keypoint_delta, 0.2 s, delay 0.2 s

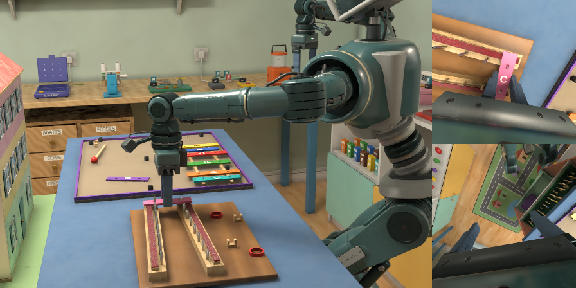R 297 277 1951, 0 100 0, -55 0 -84, 110. L -118 457 1213, -2 100 -2, -19 1 98, 25. Base. Camera 505, 0 26 96, 100 2 0

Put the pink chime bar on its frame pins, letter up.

R500500500 L500500500497500515503500485 B500500500
